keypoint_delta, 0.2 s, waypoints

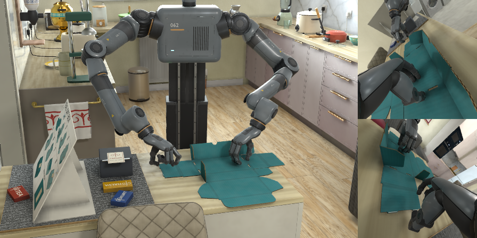R -52 777 1609, 6 99 -15, 93 -11 -36, 28, tips 18 16 107, 27 77 109, 6 44 75, -13 40 67. L 251 787 1708, 3 100 -6, 92 0 40, 36, tips 17 -20 123, 26 -71 124, 6 -73 124, -15 -73 121. Base. Camera 1686, 0 34 94, 100 0 0

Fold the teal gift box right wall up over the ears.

R500501498496501502504500499t500500500i500500500m500500500r500500500 L501511500508500503499502499t500500500i500496502m500501500r500500500 B500500500
